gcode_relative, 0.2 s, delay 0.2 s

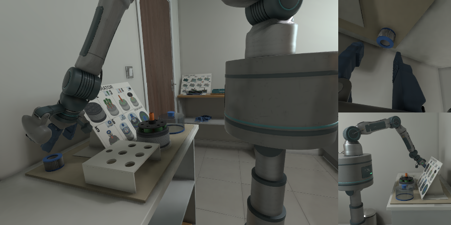R 529 577 970, 57 31 -76, -48 88 -1, 70. Base. Camera -93 702 1177, 63 -74 -23, -77 -64 -6

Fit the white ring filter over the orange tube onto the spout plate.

G91 G1 X8.3 Y3.4 Z-3.5 A0.2 B-0.5 C0.3 S69.9
